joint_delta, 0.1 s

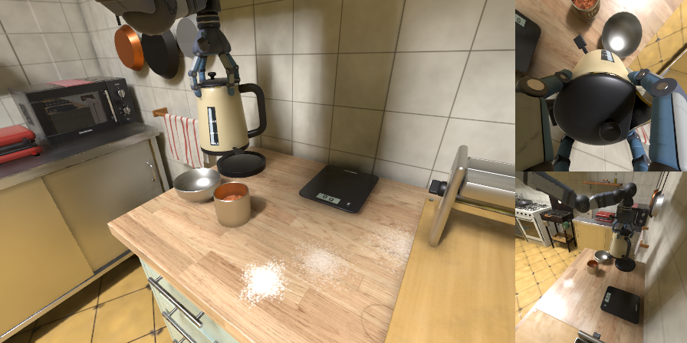R joints -26 55 58 0 -113 -55, 501 240 291, 0 0 -100, 17 99 0, 112, tips 0 -65 147, 60 0 147, 0 63 147, -68 0 147. Torso joints 621. Base. Camera -9 -309 410, 68 56 -48, 61 -79 -6

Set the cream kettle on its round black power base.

R499503503491495509485t500532496i454500489m498453491r547502494 B543506500
